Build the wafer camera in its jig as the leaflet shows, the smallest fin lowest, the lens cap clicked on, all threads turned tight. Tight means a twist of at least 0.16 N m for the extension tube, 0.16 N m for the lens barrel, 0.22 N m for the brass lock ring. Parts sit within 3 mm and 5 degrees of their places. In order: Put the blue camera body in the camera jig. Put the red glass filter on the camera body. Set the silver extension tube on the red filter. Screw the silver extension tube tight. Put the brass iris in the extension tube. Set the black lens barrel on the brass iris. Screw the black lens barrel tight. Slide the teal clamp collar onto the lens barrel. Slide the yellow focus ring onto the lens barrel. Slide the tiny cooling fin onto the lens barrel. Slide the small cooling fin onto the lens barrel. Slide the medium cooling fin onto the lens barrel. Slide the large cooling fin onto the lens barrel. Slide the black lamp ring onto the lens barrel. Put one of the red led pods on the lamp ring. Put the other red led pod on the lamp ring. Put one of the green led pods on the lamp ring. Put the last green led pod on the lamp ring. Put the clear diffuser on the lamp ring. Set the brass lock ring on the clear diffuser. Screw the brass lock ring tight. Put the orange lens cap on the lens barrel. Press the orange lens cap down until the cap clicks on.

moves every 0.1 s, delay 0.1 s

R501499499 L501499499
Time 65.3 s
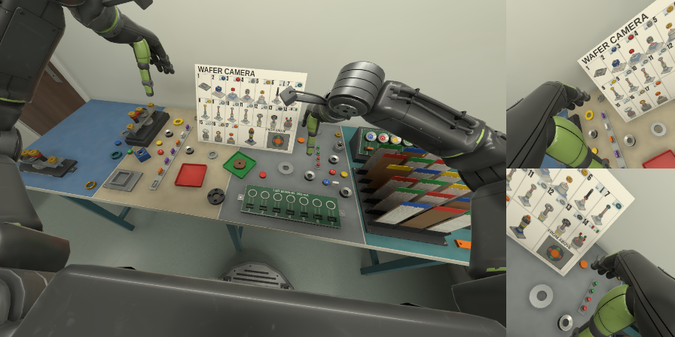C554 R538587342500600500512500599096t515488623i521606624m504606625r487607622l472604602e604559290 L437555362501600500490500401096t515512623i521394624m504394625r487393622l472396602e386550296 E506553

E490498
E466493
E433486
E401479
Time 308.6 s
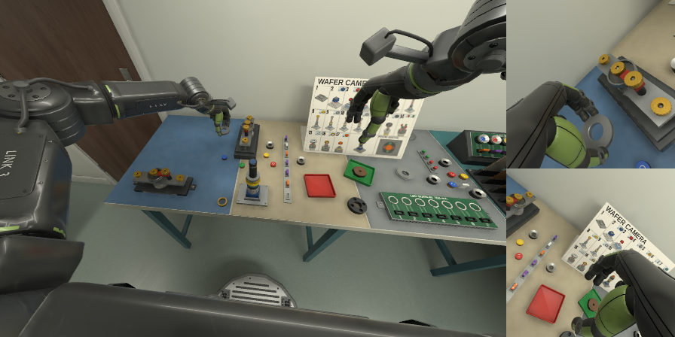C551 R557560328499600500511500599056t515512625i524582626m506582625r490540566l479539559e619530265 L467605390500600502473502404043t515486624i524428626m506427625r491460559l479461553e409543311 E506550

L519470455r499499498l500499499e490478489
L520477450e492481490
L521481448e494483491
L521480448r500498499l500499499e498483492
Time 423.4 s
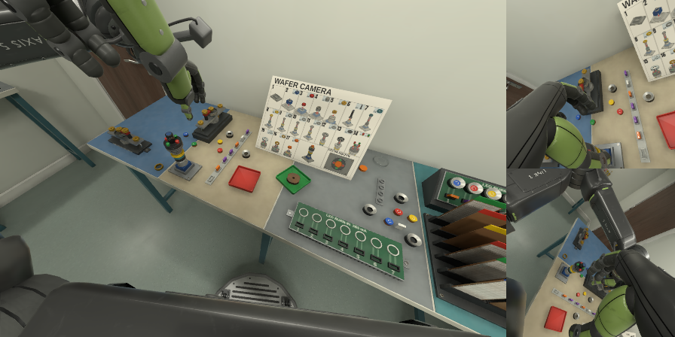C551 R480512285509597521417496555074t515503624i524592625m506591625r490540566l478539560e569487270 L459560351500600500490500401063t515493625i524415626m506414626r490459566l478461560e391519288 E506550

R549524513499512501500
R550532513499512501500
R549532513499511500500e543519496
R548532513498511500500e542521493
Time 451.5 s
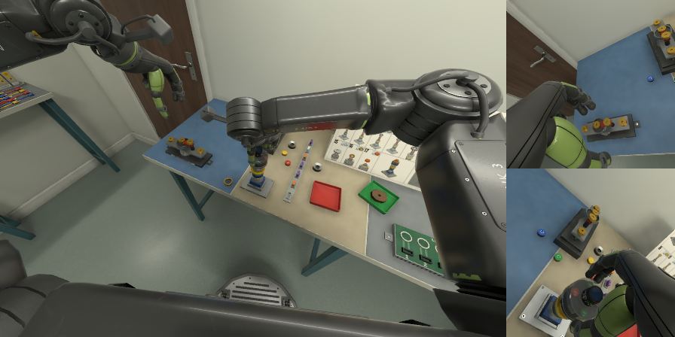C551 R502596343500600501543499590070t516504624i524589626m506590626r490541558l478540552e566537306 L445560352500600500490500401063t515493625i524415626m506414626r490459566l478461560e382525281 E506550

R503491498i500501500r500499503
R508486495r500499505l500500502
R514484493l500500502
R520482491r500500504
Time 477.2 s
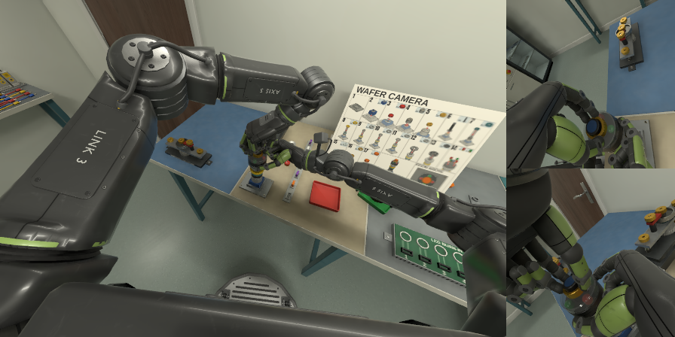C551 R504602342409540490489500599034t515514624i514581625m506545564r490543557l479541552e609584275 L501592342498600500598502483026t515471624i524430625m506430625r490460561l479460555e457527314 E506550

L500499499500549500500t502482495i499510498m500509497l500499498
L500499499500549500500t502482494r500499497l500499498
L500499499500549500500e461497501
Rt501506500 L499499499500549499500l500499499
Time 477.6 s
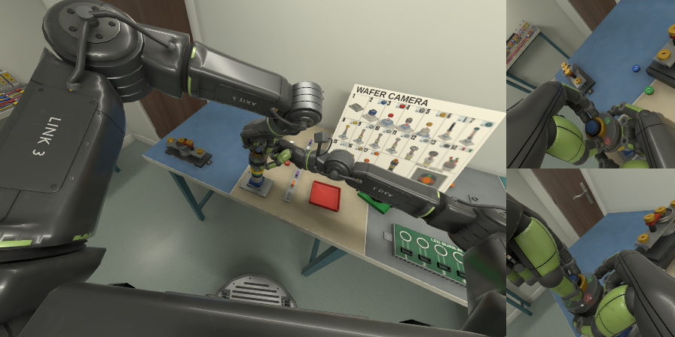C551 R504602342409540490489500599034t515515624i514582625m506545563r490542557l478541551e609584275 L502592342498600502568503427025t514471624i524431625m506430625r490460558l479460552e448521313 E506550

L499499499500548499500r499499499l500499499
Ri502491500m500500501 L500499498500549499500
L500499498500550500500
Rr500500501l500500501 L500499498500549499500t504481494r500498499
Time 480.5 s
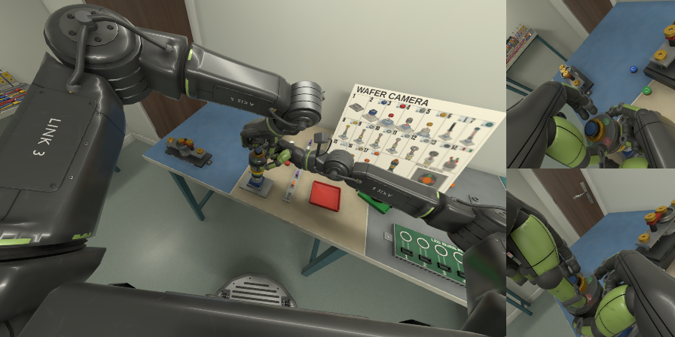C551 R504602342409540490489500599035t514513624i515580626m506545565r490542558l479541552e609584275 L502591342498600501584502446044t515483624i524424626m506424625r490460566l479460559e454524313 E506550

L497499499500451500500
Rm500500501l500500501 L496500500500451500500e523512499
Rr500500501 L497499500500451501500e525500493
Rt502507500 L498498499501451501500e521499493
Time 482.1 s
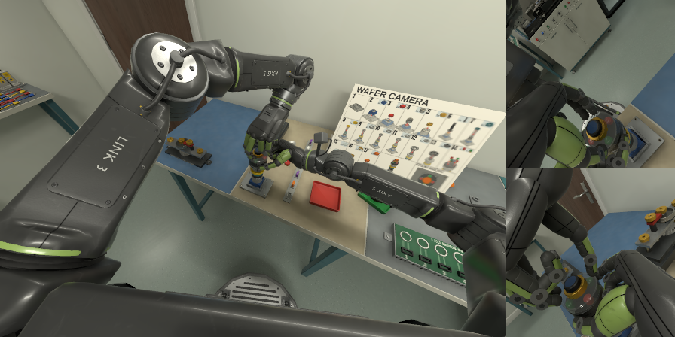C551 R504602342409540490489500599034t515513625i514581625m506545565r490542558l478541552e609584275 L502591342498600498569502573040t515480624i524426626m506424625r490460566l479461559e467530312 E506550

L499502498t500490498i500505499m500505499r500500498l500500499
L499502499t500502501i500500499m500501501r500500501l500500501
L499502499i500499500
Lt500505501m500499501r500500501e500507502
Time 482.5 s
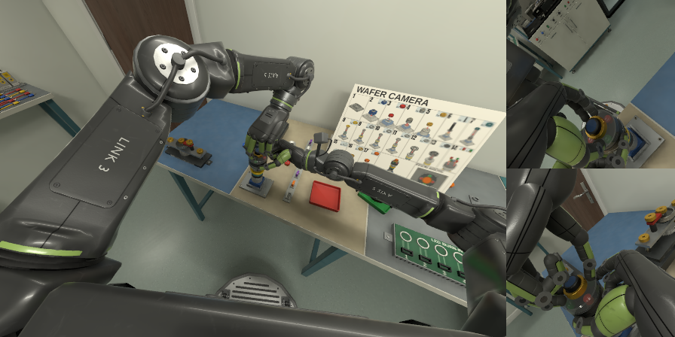C551 R504602342409540490489500599034t515514625i514581625m506545565r490542558l478541552e609584275 L502592342498600498569502573034t515477624i524428625m506428625r490460566l479461559e467530312 E506550

hold
Lt500503500
hold
Lm500499500
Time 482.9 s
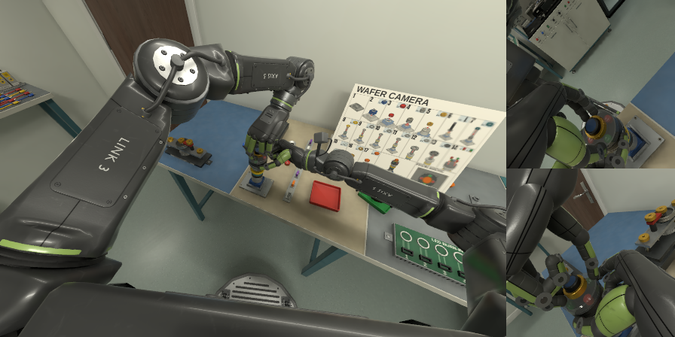C551 R504602342409540490489500599034t514514625i514581625m506545565r490542558l478541552e609584275 L502592342498600498569503573039t515481625i524426625m506427625r490460566l479461560e467531313 E506550

L498498498t500499500
L498496498
hold
L499498499
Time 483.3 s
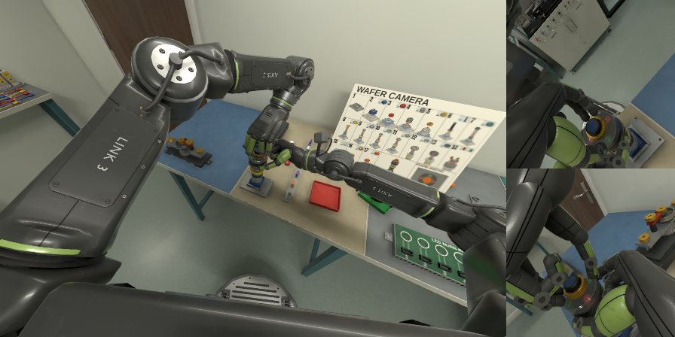C551 R504602342409540490489500599035t515513625i514581625m506545565r490542558l478541552e609584275 L502592342498600498569502573039t515480625i524426625m506426625r490460566l479461560e467531313 E506550

hold
Rt502506499r500500501l501500501
Lt500494500i500505500m500505500
hold
Lt500494500i500505500m500505500
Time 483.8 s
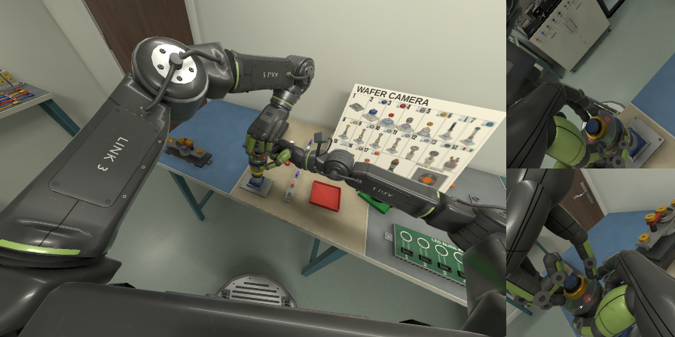C551 R504602342409540490489500599035t514513624i514581625m506545565r490542558l479541553e609584275 L502592342498600498569502573033t515477625i524429625m506429625r490460566l479461560e467531313 E506550

Lt500498500i500499500m500505500
Lt500496499i500502500m500501500
Lt501489497i499505499m500504498r500500498l500500498
Rt502505500i501494500m500499501 Lt501481495i499509498m500507497r500500497
Rt502506500 Lt501483495i499509498m500508497r500500497l501500497
Lt501483495i499510497m499509497r500500497
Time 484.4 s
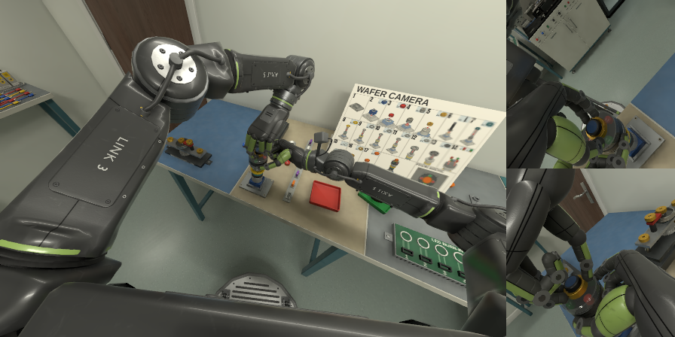C551 R504602342409540490489500599034t514513624i514581626m506544566r490542559l479541553e609584275 L502592342498600498569502573026t515472624i524431625m506432625r490460564l479461558e467531313 E506550

Rt502508499i502492499m500500499 Lr500500497l501499497
Rr500500499l500500499 Lt501483495i498510497r500500497
Rm500501498 Lm500509497r500500497l500500498
Rt502507500 L499498498500502500500t502482495i499510498r500500497l500500498
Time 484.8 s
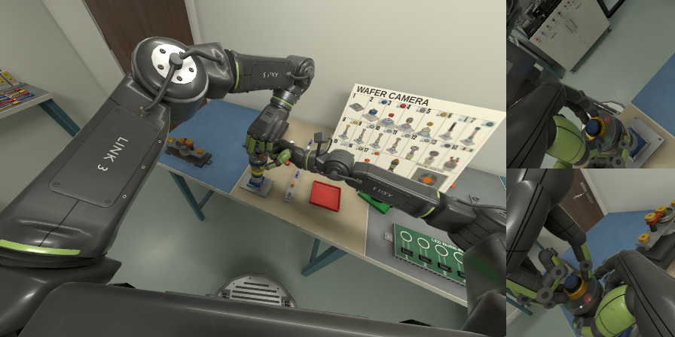C551 R504602342409540490489500599034t514514624i515581625m506544565r490542558l479541552e609584275 L502592342498600498569502573025t515472624i524431625m506432625r490460560l479460554e467531313 E506550

Ri501493500 L498498498500514500500l500500498
Rt502506500 L498499498500529500500t501481494i499511498r500499498l500499498e501496499
Rm500500501 L499499498500540500500i498511497m500509497e495499502
Rt502507499 L500499499500546500500e487503505
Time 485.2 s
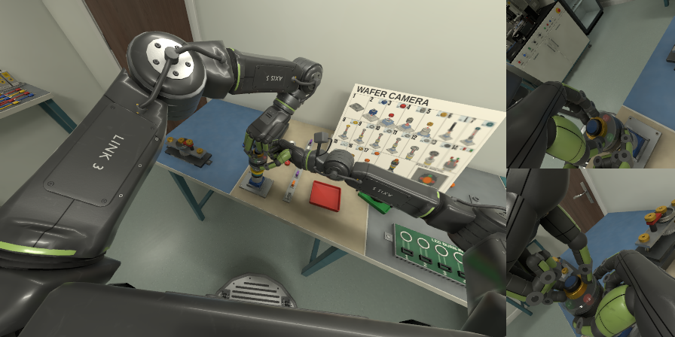C551 R504602342409540490489500599035t514514624i515581626m506545564r490542558l478541552e609584275 L502592342498600499587503549025t516472624i524432625m506433625r490459558l479460552e467529312 E506550

Ri501492499 L500499499500548500500r499499499l500499499e481506507
Ri501491499 L500499499500549500500e478503506
Rm500500499 L500498500500549499500e480485499
R498498498t503507500 L500498499500550499500r500499499e482468491
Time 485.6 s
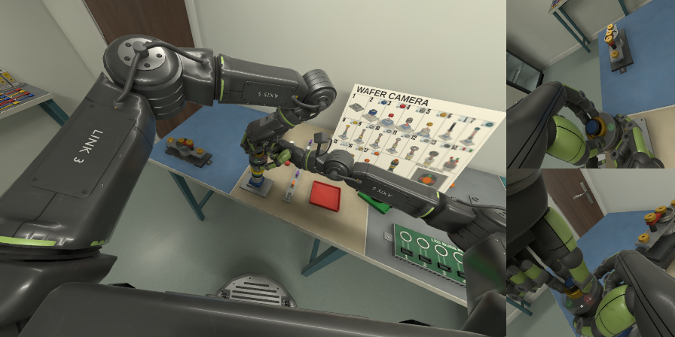C551 R504602342409540490489500599034t514514624i515581625m506545565r490542558l478541552e609584275 L502592342497600500598503479025t516472624i523432625m506432625r490459557l478458551e459530315 E506550

L500499498500549500500
L500499498500549500500
L500499499500549499500
L500499499500549499500
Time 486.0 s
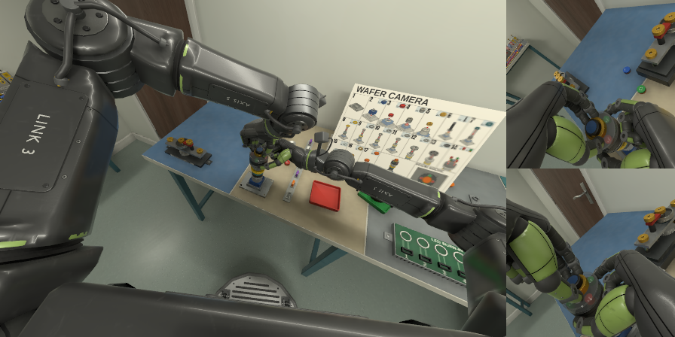C551 R504601342409540490489500599034t514514624i514581625m506545564r490542558l478541552e609584275 L502592342498600502551502414025t515472624i523432625m505432625r490458556l478458551e443519312 E506550

Rt503506500i501492500 L500499498500549499500
Rm500500501 L500499498500549499500
Ri501493500 L500499498500550499500
L500499498500549499500
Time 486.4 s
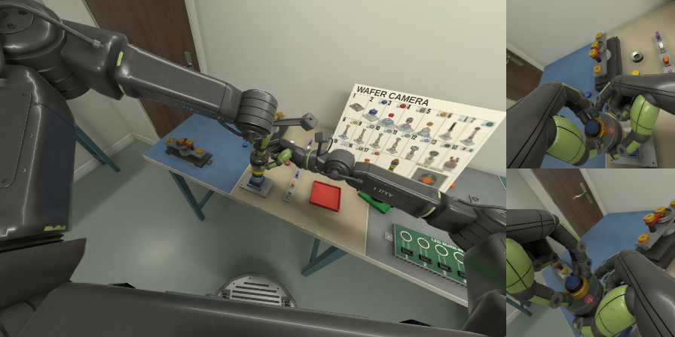C551 R504601342409540490489500599035t514513624i514581625m506545565r490542558l478541552e610584275 L502592341500600502479502402025t514472624i523432625m505432625r490458556l478458551e423522311 E506550

L500499498500546499500
Rt504508499i501492499 L500499498500543499500
Rt504509499m500500499 L501499498500531499500
Rr499501499 L501498499501514499500
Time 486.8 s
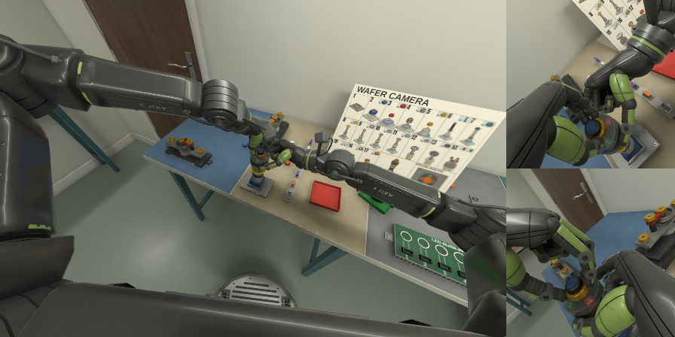C551 R504601342409540490489500599035t514512624i514580625m506545565r490542558l478541552e610584275 L502592341501600501430502428025t514472624i523432625m505433625r490458556l478458551e412527308 E506550

Ri501494500
hold
Lr500499500
Lt501491498i500504499m500504499
L500498498t500501500i500499500m500499500r500501500
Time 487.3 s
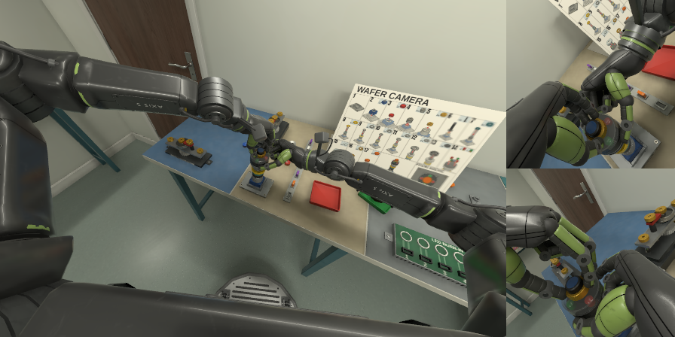C551 R504602342409540490489500599035t514513624i514580625m506545564r489543557l478541552e610584275 L502591341502600502425503433025t514473624i523432625m505432625r490457556l478458551e410528308 E506550

Rt504508500 Lt500502500i500497500m500498500r500501500
Lt500504500i500495500m500496500
L500499498499490500500t501508500i500493500m500492500r500501502l500501501
L500499498499477501500t501508500m501493500r500501504l500501503
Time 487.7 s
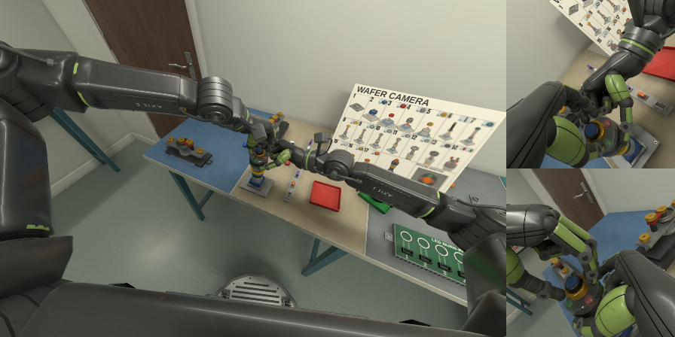C551 R504602342409540490489500599035t514513624i514581625m506545564r489543557l478541552e610584275 L502591341502600502427503432033t514477624i524428625m505429625r490458556l478458551e410528308 E506550

L500500499500464501500t501505500m501496500l500501503e526485505
L501499500500456501500r500501506l501501505
L501499500500451500500i500499500l500500503
L501499500501450500500r500500504l500500503
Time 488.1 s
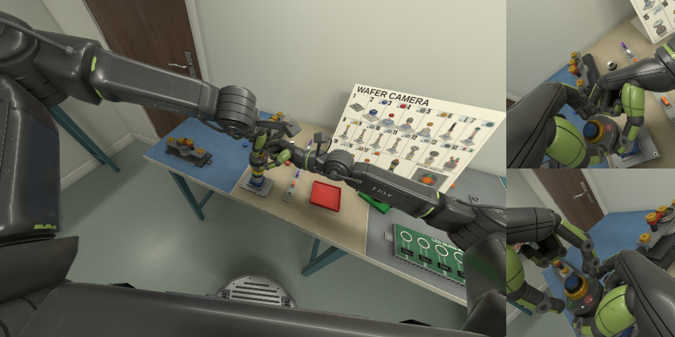C551 R504602342409540490489500599035t514513625i514581625m506545564r489543557l478541552e609584275 L503591341501600502483502402044t515483624i524424625m506424625r490460563l478460556e424522311 E506550

L500499500501450501500r500500502e552492506
L500499500500450501500r500500502l500500502
L499499500500450501500
L499499499500451501500l501501502
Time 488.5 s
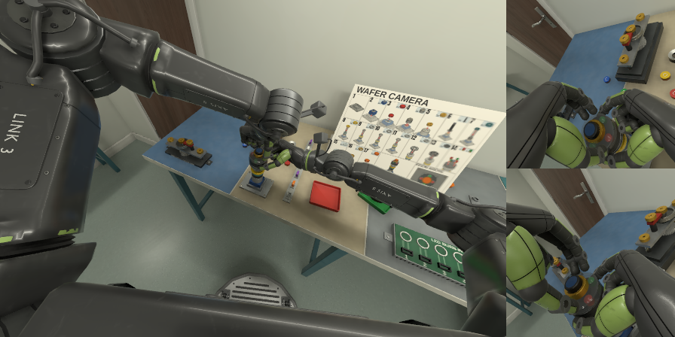C551 R504602342409540490489500599035t514513625i514581625m506545564r489543557l478541552e609584275 L503592342499600502546502411045t515483624i524424625m506424625r490460566l478460558e439520312 E506550

L499499499500451500500l501501501
L498499500500451500500
L498499500500451500500e525527506
L498500499500451500500e522524504
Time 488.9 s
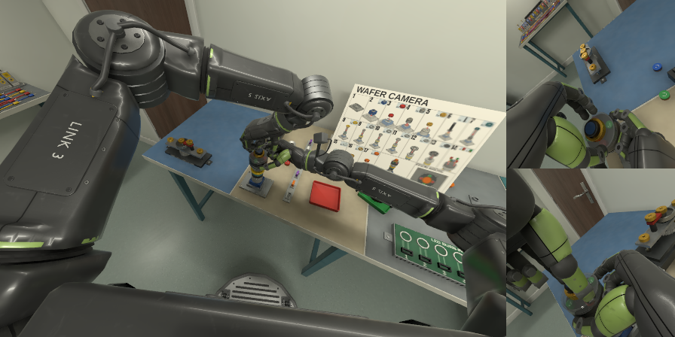C551 R504602342409540490489500599035t515513625i514581625m506545564r489543557l478541552e609584275 L502591342498600501594502466045t515483624i524424625m506424625r490460566l479461560e455524313 E506550

L497500499500451500500e524509498
L497498500500452501500e523499493
L498498499500452500500e520499494
L498499499501451500500e512504497
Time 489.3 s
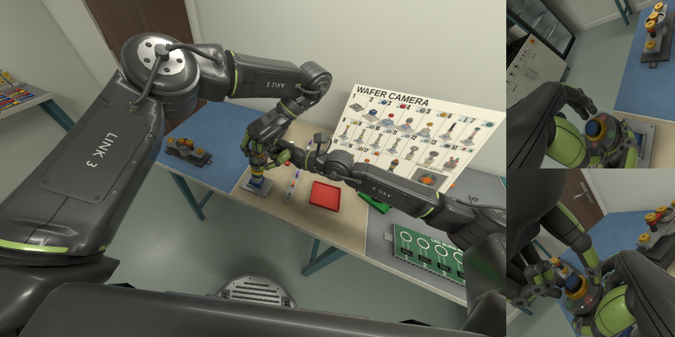C551 R504602342409540490489500599035t515513625i514581625m506545564r489543557l478541552e609584275 L502592342497600499593503538045t515483624i524424625m506424625r490460566l479461560e465530313 E506550

L498499499501463500500e505506500
L498499498500484500500
L498499498500497499500
hold
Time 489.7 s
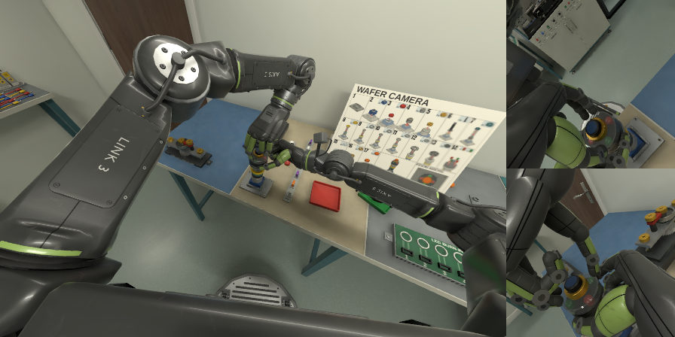C551 R504602342409540490489500599035t515513625i514581625m506545564r489543557l478541552e609584275 L502591342498600498569503573045t515483624i524424625m506424625r490460566l479461560e467530312 E506550

Lt500499500i500501500m500501500
Lt500495500i500504500m500505500
L499500498
Lt500495500i500504500m500505500
Lt500496500i500504500m500505500
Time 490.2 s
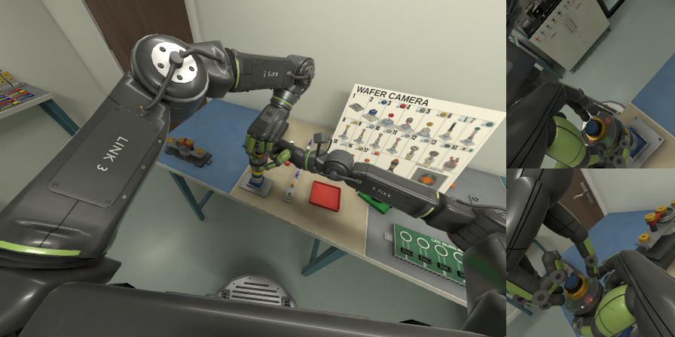C551 R504602342409540490489500599035t515513625i514581625m506545564r489543557l478541552e609584275 L502592342498600498569502573037t515479624i524427625m506428625r490460566l479461560e467530312 E506550

L499499499t500496500i500504500m500505500
Lt500496500i500504500m500505500
Lt500496500i500504500m500500499
L499499498500500500500t500499500i500499500m500499500
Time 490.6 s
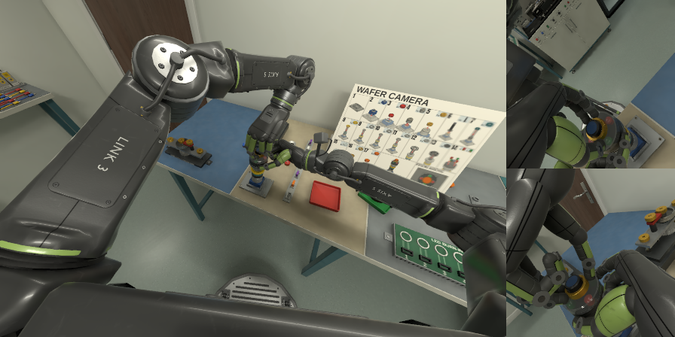C551 R504602342409540490489500599035t515514625i514581625m506545564r489543557l478541552e609584275 L502592342498600498569502572028t515475624i524431625m506432626r490460566l479461560e467530312 E506550

Rt503508499i501491499 L499499498500509500500t501493498i500503499m500505498r500500499l500500499
L499500498500523500500t501486496i499507498m500510497r500500497l500500497e502499499
L499499498500535500500i499508498m500509497l501500497e496500501
L499499499500544500500t499487497r500500497e489502504
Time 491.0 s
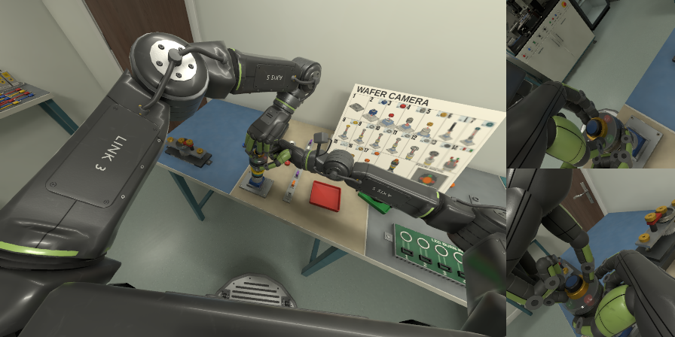C551 R504602342409540490489500599034t515514624i514581625m506545564r489543557l478541552e609584275 L502592341498600499587503549026t517473624i524432625m506433625r490460564l479461557e466529312 E506550

L499499499500548500500r500500497l501499498e483505507
L500499499500549500500r500500497l500500498e478503506
L500499500500549499500r500500497l500500498
L501499499500549499500t499486496r500500497l500500498e480478496
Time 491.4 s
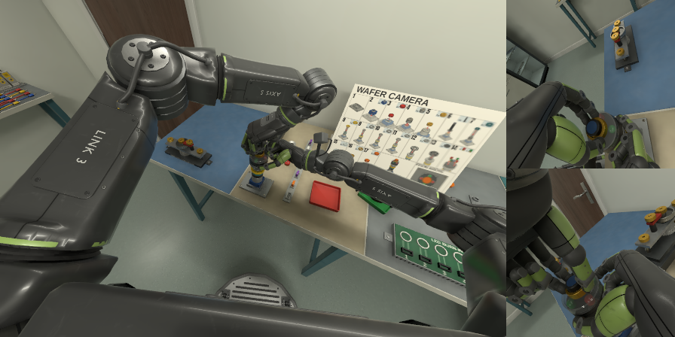C551 R504602342409540490489500599034t515514624i514581625m506545564r489543557l478541552e609584275 L502592342498600500597502477026t516473624i524432625m506433625r491460560l479460555e458529314 E506550

L501499498500549500500t500484495i499509498m500509497l500499498
L500499498500549500500t500482495i499510498m500510497r500499498l500499498
L500499499500549499500t500481494l500499498
L500499499500549499500m499511496r499499499
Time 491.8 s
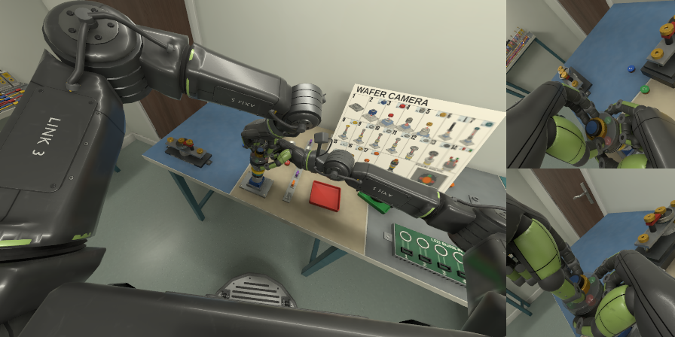C551 R504602342409540490489500599034t514514624i514581625m506545564r489543557l478541552e609584275 L502592342498600502557503418025t515473624i524433625m506433625r491460558l479459552e445521313 E506550

L500499498500549499500r499499499l500499499
L500499497500549499500
Rt503507500i501493500 L500499497500549499500
Rt503507500m500500501 L499499497500549499500t503481494r500498499
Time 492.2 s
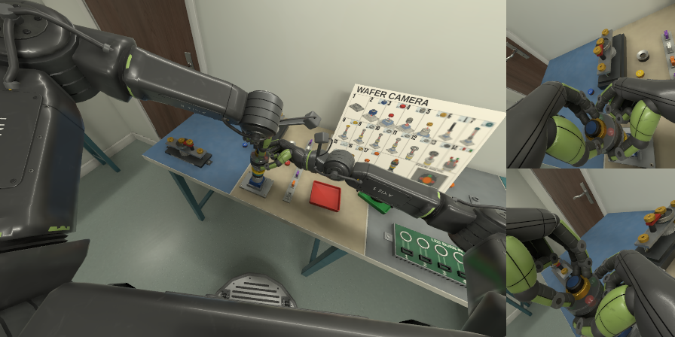C551 R504602342409540490489500599035t514513624i514581625m506545564r489543557l478541552e610584275 L503592341500600502487502401025t514473624i524433625m505433625r490459557l478458551e425523312 E506550

Rr500500501 L499499497500548499500
Ri501493500 L500499498500545499500
Rt504509499m500500499r501500500 L500499499500537499500
Rr500500499 L501498499500520499500
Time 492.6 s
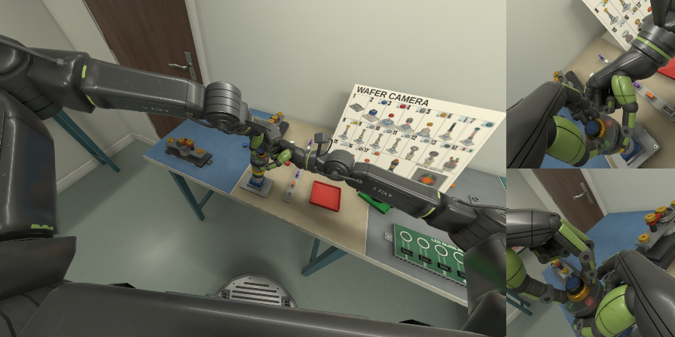C551 R504602342409540490489500599036t513512624i514580625m506545565r490543558l478541552e610584275 L503592341501600502434502425025t515473624i524433625m505433625r490457556l478458551e413528309 E506550

hold
Rt505509500 L502499498500501500500
hold
Rt505508500i501495500
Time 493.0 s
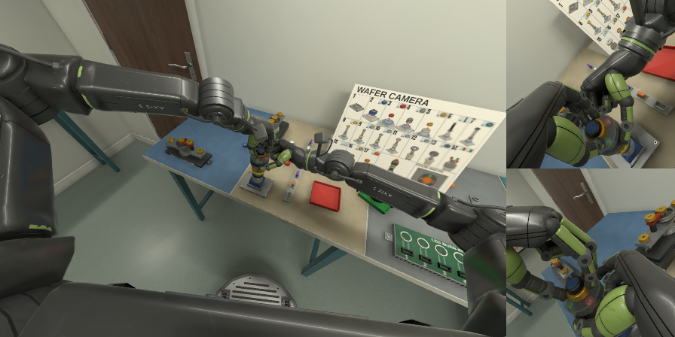C551 R504602342409540490489500599036t513512624i514580625m506545564r490543557l478541552e610584275 L503592341502600501426502433025t515473624i524433625m505434625r490457556l478458551e410530308 E506550

hold
Ri501494500m500500501 L500498498t501487497i499506498m501506498
Rt505509500 Lt500497500i500501500m500502500
L500498497t500502500i500498500m500499500
Lt500503500i500496500m500497500
L500499498500496500500t500506500i500493500m500493500r500500501l500500501
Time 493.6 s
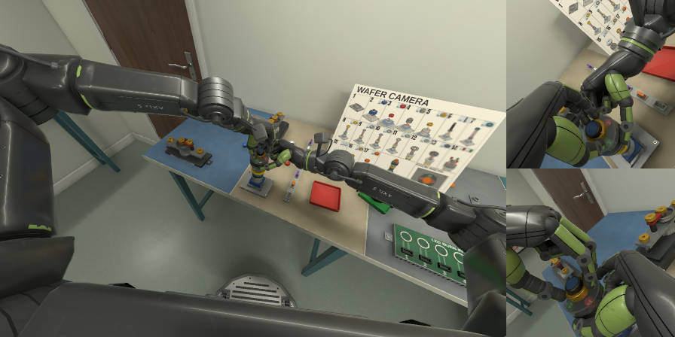C551 R504602342409540490489500599036t514512625i514580626m506545565r490543557l478541552e610584275 L503592341502600502426503433029t515476624i524432625m505432626r490457556l478458551e409530308 E506550

L500499498500483500500t501508500i500493500m500491500r500501502l501502503
Rt504509499i501492499m500500499 L500499499500469501500t500506500i500495500m501493500r500502506l501502505
Rt504511499i501489499l500501499 L501499499500458501500t500502500m501497500r500501504l500501503
Rm500500498 L502499500500453501500l500500502e542486509
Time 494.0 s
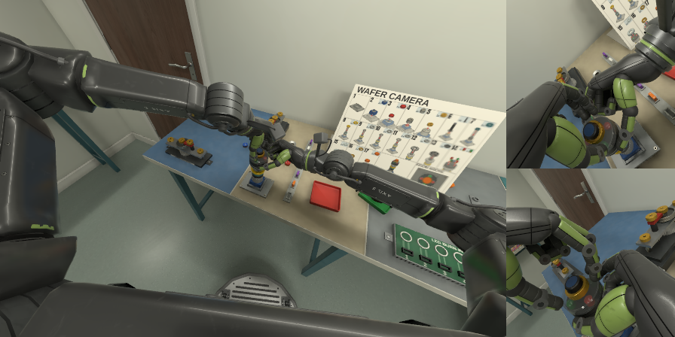C551 R504602342409540490489500599035t515513625i514581625m506545564r490543557l478541552e610584275 L503592341501600501458502409044t515483624i524424625m506423625r490459561l479460555e417526310 E506550

Rt504510499i501490499r500501499 L501499500501451501500r500500502l500500502
Rt504509499 L500499501501450501500
Rt504508499i502491499 L500499500500450501500r500500502l500500502e550493504
Ri501492499 L499499500500450501500r500500502l500500502
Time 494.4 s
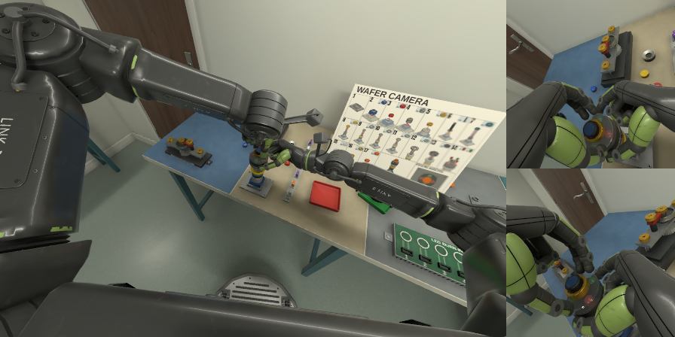C551 R504602342409540490489500599035t515513625i514581625m506545563r490543556l478542551e609584275 L503591341500600502521502402044t515482624i524424625m506423625r490459563l478460557e432522313 E506550

Rt503507499m500500501r500499500 L499499500500450501500r500500502
Ri501493500l501499501 L499499499500450500500
Rr500499501 L498499499500451500500r500501501e536507499
Rm500500501 L498499500500451501500r500501501l501501501e530519503
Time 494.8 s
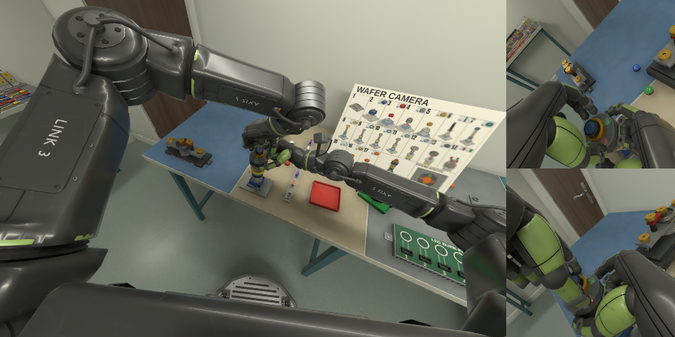C551 R504602342409540490489500599035t514513624i514581625m506545564r490542557l478541552e609584275 L503592341498600501587502451044t515482624i524424625m506423625r490459565l478460559e454524313 E506550

Rt503509499i501491499 L498498500500451501500
Rt504510499i501490499r500501499 L497500499500451500500e522513499
Rm500500499l500501499 L497500499501451500500e523501494
Rt503509500 L498499499501452500500e521499493
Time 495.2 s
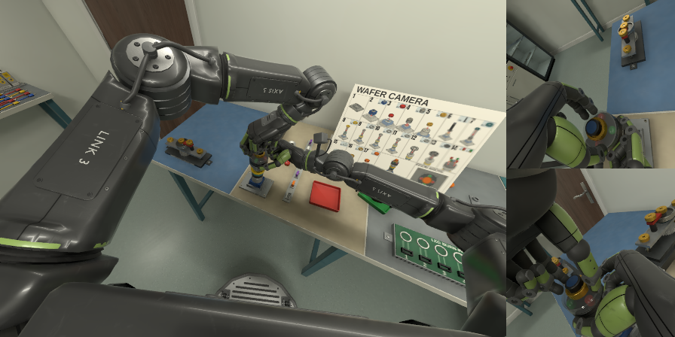C551 R504602342409540490489500599035t515513624i514581625m506545564r490543557l478541552e609584275 L502592341497600499597503523044t515482624i524424625m506423625r490460566l479461560e464529313 E506550

Rt503508500i501492500 L498498499500452500500e516502496
L498498499500457500500e508505499
L498499499500476500500
hold
